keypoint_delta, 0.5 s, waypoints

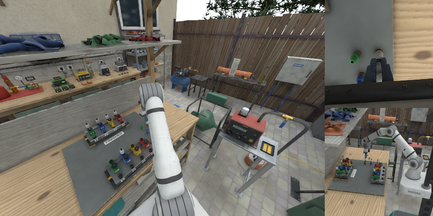R -135 641 719, 0 100 1, 69 0 72, 10. Base. Camera 728, 0 58 81, 100 0 0

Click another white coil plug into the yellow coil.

R466432363507501507494501494 B500500500
